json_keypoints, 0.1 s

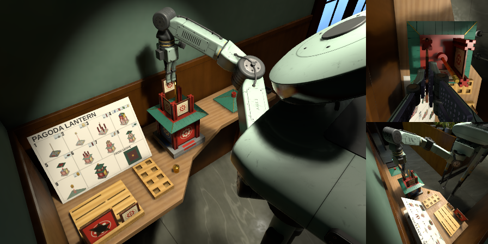R 781 -159 341, 0 0 -100, -99 13 0, 3. Base. Camera 56 422 889, 56 -50 -66, -69 -73 -4
{"arm": {"points": [781.3, -159.3, 461.3, 792.2, -160.6, 341.3, 769.5, -157.7, 341.4]}, "base": [0.0, 0.0, 0.000]}

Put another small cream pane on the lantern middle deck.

{"arm": {"points": [781.5, -159.2, 457.9, 790.9, -160.3, 337.8, 771.0, -157.8, 337.9]}, "base": [-0.2, 0.0, 0.000]}
